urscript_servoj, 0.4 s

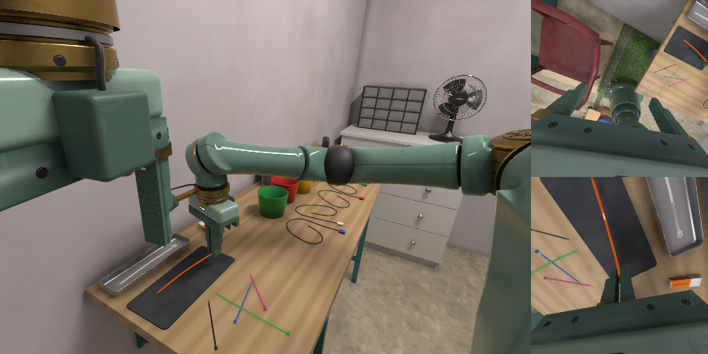R joints 87 20 -67 68 114 -125 23, 617 -150 42, 0 0 -100, 90 -44 0, 5. L joints 135 35 -98 88 161 -127 99, 514 190 283, 0 0 -100, 0 -100 0, 110. Torso joints 239. Camera 377 284 408, 27 -89 -37, -95 -31 4
servoj([1.5142, 0.3564, -1.1657, 1.1933, 1.9831, -2.1823, 0.4052]) # right
rq_move(244) # right
servoj([2.3541, 0.6195, -1.7138, 1.5423, 2.8177, -2.2186, 1.7264]) # left
rq_move(0) # left
set_torso([0.239])

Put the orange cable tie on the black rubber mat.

servoj([1.4664, 0.3486, -1.1576, 1.1735, 1.9074, -2.1264, 0.3518]) # right
rq_move(255) # right
